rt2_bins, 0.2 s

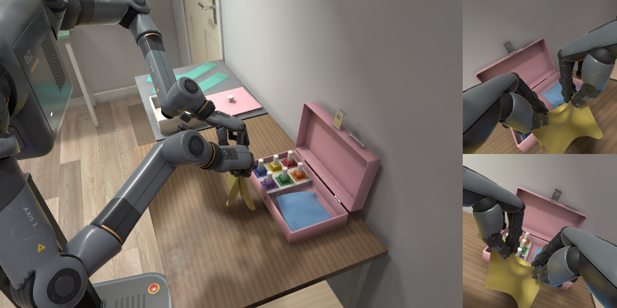R 501 -26 175, 14 29 -95, 99 4 16, 0, tips 16 39 124, 24 53 126, 6 54 122, -14 43 56. L 509 43 176, 9 -31 -95, -98 16 -14, 0, tips 17 -38 124, 24 -52 125, 6 -51 124, -14 -43 56. Base. Camera 378 -701 793, 12 77 -63, 98 -19 -5

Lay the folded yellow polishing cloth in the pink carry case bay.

0 157 97 135 127 120 151 254 128 128 128 128 128 128 128 128 128 128 128 128 151 97 135 128 121 151 255 128 128 128 128 128 128 128 128 128 128 128 128 128 128 128
